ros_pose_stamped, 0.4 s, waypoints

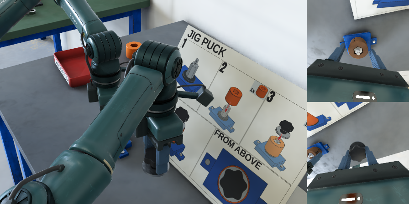R 499 -124 998, 0 0 -100, 30 -96 0, 41. L 418 100 911, 1 0 -100, 8 -100 0, 74. Base. Camera 416 -657 1520, 11 80 -59, 99 -13 2
right_pose: {position: {x: 0.4992, y: -0.1243, z: 0.9979}, orientation: {x: 0.989, y: 0.149, z: 0.002, w: 0.000}}
right_gripper: {position: 0.0413}
left_pose: {position: {x: 0.4179, y: 0.0995, z: 0.9111}, orientation: {x: 0.999, y: 0.041, z: 0.005, w: 0.002}}
left_gripper: {position: 0.0740}
base: {forward: 0.0000, left: 0.0000, turn_left: 0.000}

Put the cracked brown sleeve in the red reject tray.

right_pose: {position: {x: 0.4990, y: -0.1242, z: 0.9985}, orientation: {x: 0.989, y: 0.150, z: 0.002, w: 0.000}}
right_gripper: {position: 0.0317}
left_pose: {position: {x: 0.4180, y: 0.0995, z: 0.9036}, orientation: {x: 0.999, y: 0.041, z: 0.005, w: 0.003}}
left_gripper: {position: 0.0723}
base: {forward: 0.0001, left: 0.0000, turn_left: 0.000}
